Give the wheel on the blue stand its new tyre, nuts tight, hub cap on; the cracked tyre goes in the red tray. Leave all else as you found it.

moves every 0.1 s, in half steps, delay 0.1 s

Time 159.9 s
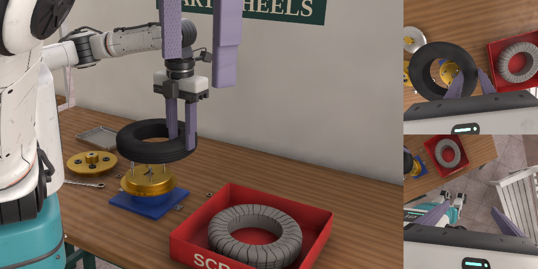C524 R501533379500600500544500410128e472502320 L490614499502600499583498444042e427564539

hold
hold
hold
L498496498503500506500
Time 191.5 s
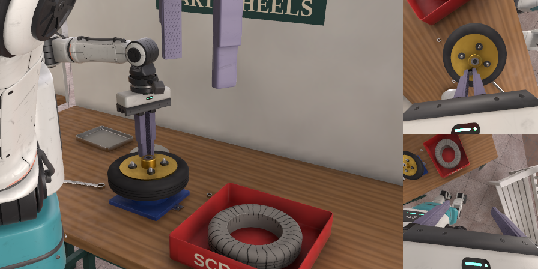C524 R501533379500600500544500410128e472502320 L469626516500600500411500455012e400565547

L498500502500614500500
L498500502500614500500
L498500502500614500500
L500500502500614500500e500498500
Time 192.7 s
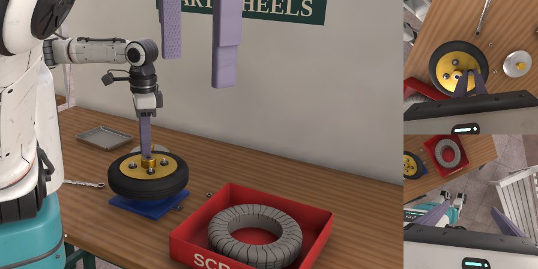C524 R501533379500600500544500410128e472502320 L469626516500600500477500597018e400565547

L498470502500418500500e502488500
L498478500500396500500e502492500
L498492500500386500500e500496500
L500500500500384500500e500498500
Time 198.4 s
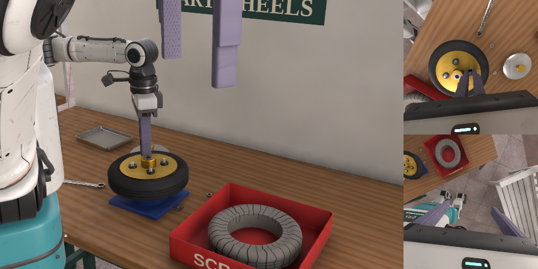C524 R501533379500600500544500410128e472502320 L468627516500600500479500598018e400564547

L500496500500492500500
L498480500500458500500
L498468500500418500500
L498476500500396500500
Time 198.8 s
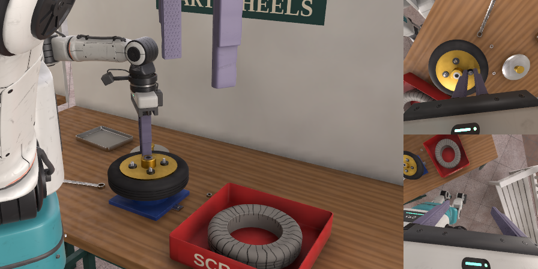C524 R501533379500600500544500410128e472502320 L468624517500600500457500590018e400563547

L500492500500388500500e500490502
L500500500500384500500
L500500500500382500500
L500500500500384500500
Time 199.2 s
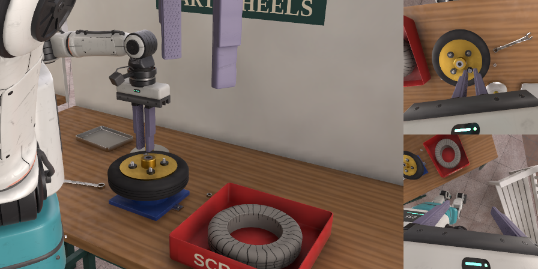C524 R501533379500600500544500410128e472502320 L468622517500600500404500526018e400562547

L500500500500384500500
L500500500500384500500
L500500500500384500500e502494500
L500500498500384500500
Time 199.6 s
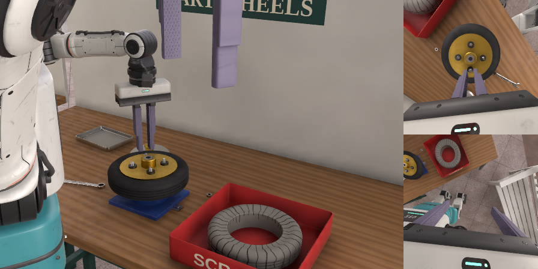C524 R501533379500600500544500410128e472502320 L468622517500600500419500441018e400562547

L500500498500384500500
L500500500500384500500
L500500502500382500500e500494502
L500500500500382500500
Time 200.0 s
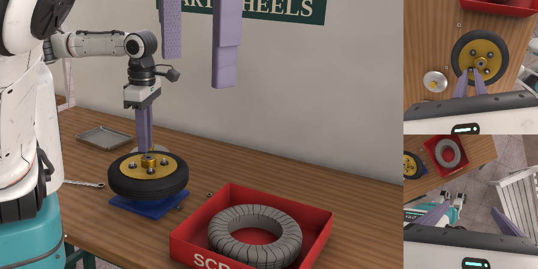C524 R501533379500600500544500410128e472502320 L468622517500600500495500400018e400562547

L502500500500384500500
L500502500498384500500
L500500500500384500500
L500498500500384500500e500494502
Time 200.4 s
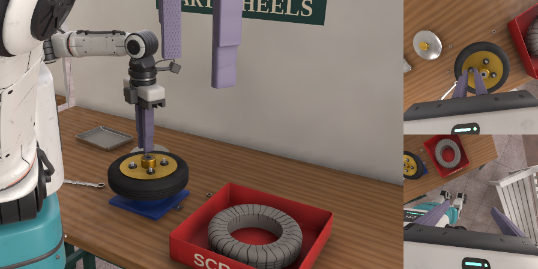C524 R501533379500600500544500410128e472502320 L468622517500600500575500434018e400563547

L500500498500384498500
L500500500500384498500
L500504500500384500500
L500520500500390500500
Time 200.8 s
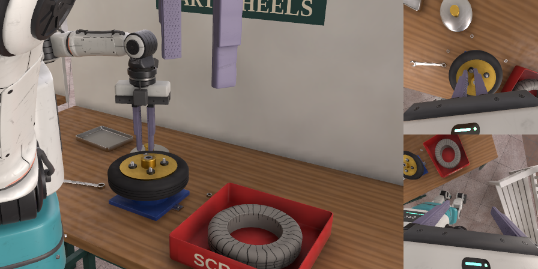C524 R501533379500600500544500410128e472502320 L468622517500600500599500516018e400562547

L502532500500404500482e500506500
L500524500500442500500e500500500
L500508500500480500500
hold
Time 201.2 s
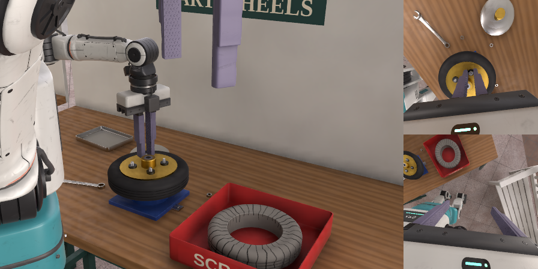C524 R501533379500600500544500410128e472502320 L468627516500600500574500567012e400563547

L500500500500508500500
L500502500500550500500
L500502500500592500500
L500502500500610500500
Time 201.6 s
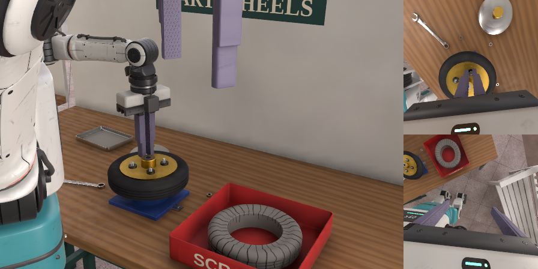C524 R501533379500600500544500410128e472502320 L469627517500600500589500546012e400563547

L500502500500612500500
L498502498500612500500e498498500
L498502498500614500500
L498502498500614502500
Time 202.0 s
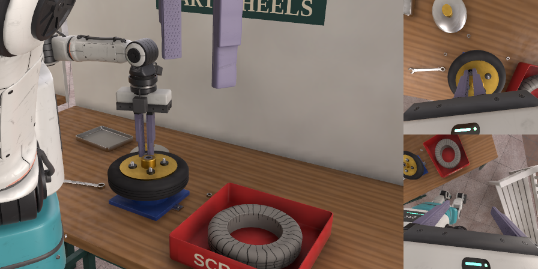C524 R501533379500600500544500410128e472502320 L469627517501600501593500463012e400563547

L498502500500612502500
L496502500500612502500e500498500
L496502500500614502500
L496502500500614502500
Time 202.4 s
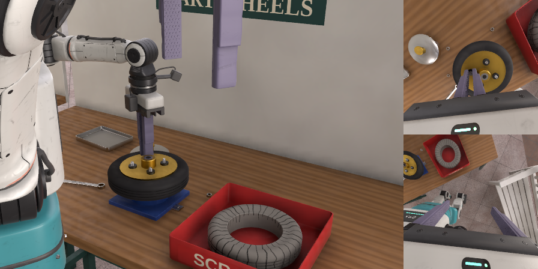C524 R501533379500600500544500410128e472502320 L469627516501600500532500405012e400564547

L496502500500612502500e502498500
L496502500500612502500
L496502502500612502500
L496502502502612502500
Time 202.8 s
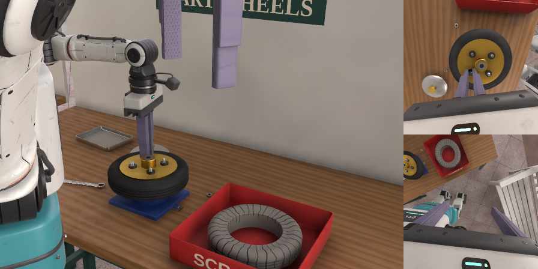C524 R501533379500600500544500410128e472502320 L469627516501600500448500414012e400564547

L496502502502612502500e502498500
L496502502500614502500
L496502504500614500500
L498502504502612500500e500498500
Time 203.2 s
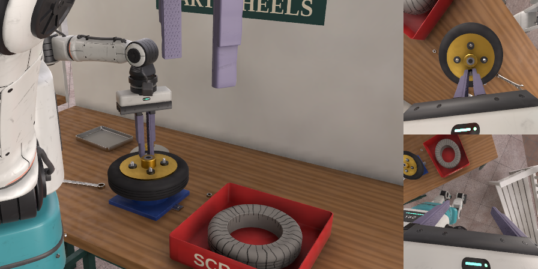C524 R501533379500600500544500410128e472501319 L469627516500600499401500484012e400564547

L498502504502612500500
L498502504502612500500
L498502504500610500500
L498502504500592500500e500496500
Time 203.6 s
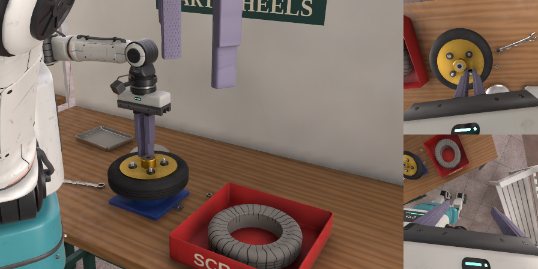C524 R501533379500600500544500410128e472502320 L469627516500600500423500564012e400564547

L500502504502570500500
L500502502502540500500
hold
hold
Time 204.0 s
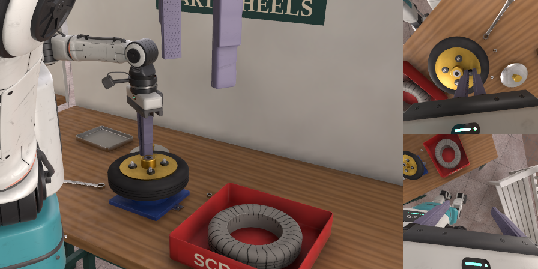C524 R501533379500600500544500410128e472502320 L469627516500600500456500590012e400563547

hold
L498502502500502500510
L498502502500502500506
hold
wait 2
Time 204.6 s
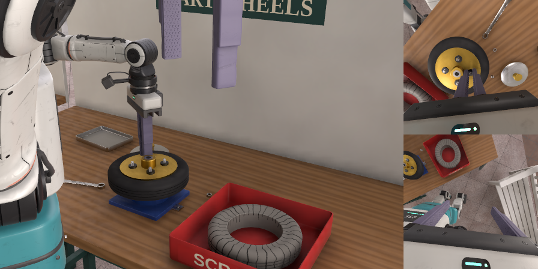C524 R501533379500600500544500410128e472502320 L468627516500600500457500590018e400563547

hold
L500486500
L500466500
L510456499500480500510
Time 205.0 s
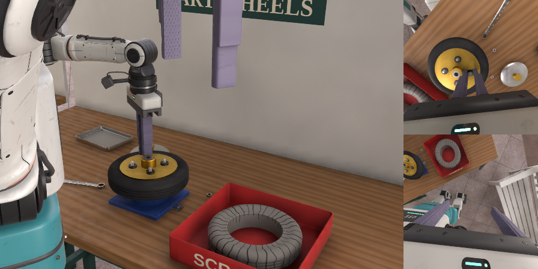C524 R501533379500600500544500410128e472502320 L468625517500600500457500590018e400562547

L526458495500442500500
L543470491500410500500e549484491
L561484491500392500500e561486487
L569498490500386500500e568494482
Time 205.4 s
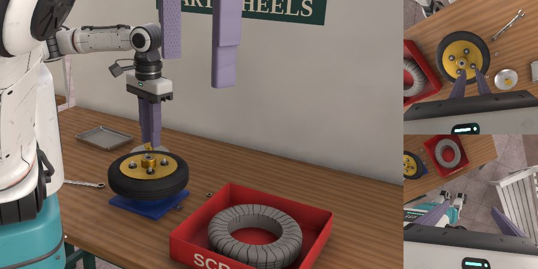C524 R501533379500600500544500410128e472502320 L476617515500600500419500558028e409559545

L569508490500386500500e562496481
L569516490500386500500
L567520491500384498500
L565528491502384498500
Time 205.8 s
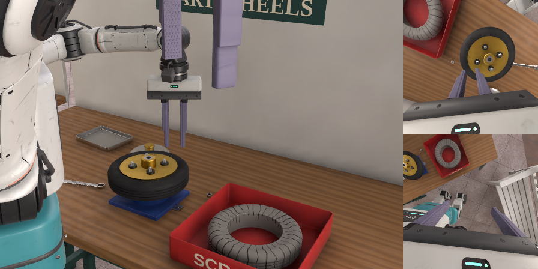C524 R501533379500600500544500410128e472502320 L491619514499600500403499474028e424560541

L561532491502384500500
L557540492500386500500e546510475
L551548492500386498500
L540552494502388498500
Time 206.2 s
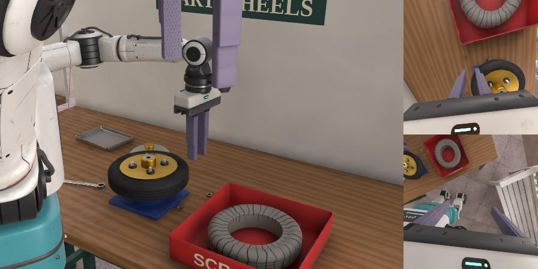C524 R501533379500600500544500410128e472502320 L505627512499600500459499409028e435563535

L526558495502394498500
L514560498500420498500
L504560500500464498500
L500554502
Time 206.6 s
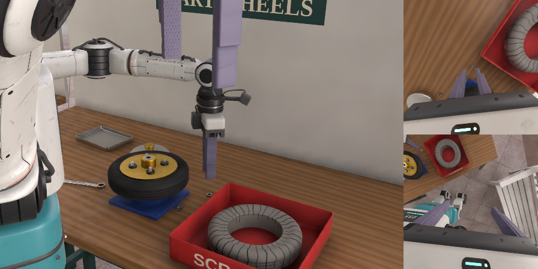C524 R501533379500600500544500410128e472502320 L509640511500600500525500403028e438570532

L498540500500500500500e500512498
L500522500
L500508500
hold
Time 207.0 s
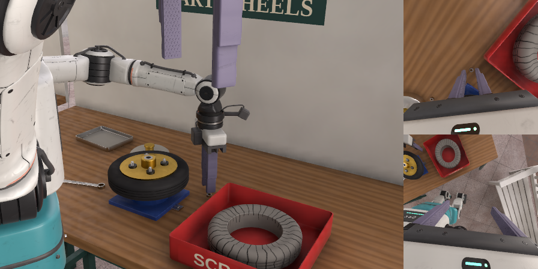C524 R501533379500600500544500410128e472502320 L509648511500600500526500403028e438572532

L500500500
hold
L500506500
L502520498
L502524498
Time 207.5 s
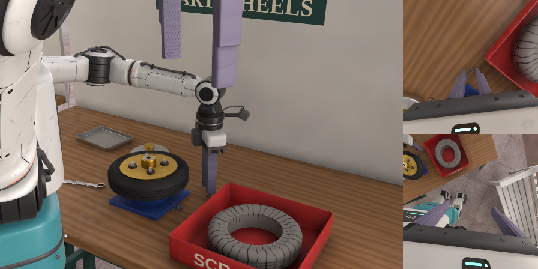C524 R501533379500600500544500410128e472502320 L509649511500600500526500403028e438573531

L502520498
L502512498500500500472
hold
hold
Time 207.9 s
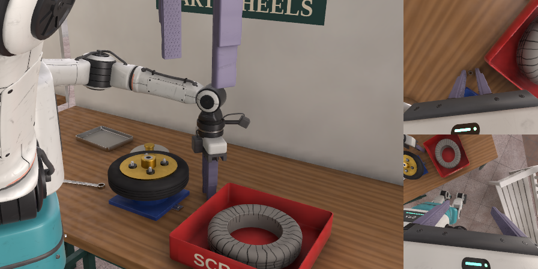C524 R501533379500600500544500410128e472502320 L510653511500600500525500403028e438574531

hold
hold
hold
hold
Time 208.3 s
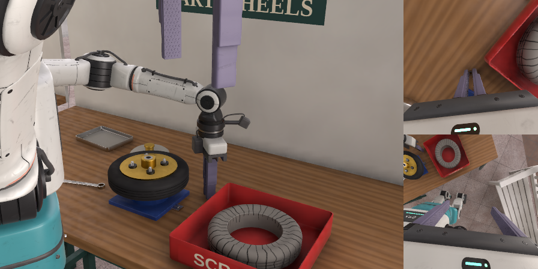C524 R501533379500600500544500410128e472502320 L510653511500600500526500403012e438574531

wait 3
L500486500
L500470500
L500452500
L496434498500492500500
